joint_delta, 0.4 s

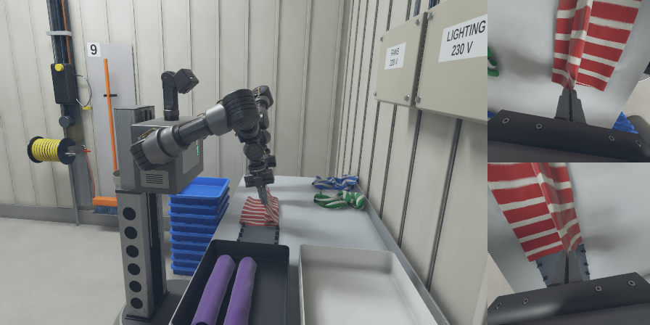R joints 118 12 -112 123 -66 2 106, 465 -96 102, 23 1 -97, 97 3 23, 3. L joints 120 22 -117 128 -64 6 104, 444 165 99, 13 0 -99, -99 -3 -13, 2. Torso joints 625. Base. Camera 580 -1249 558, -17 95 -25, 98 17 1

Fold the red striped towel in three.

R476469487585489408605502 L469480494568501425579502
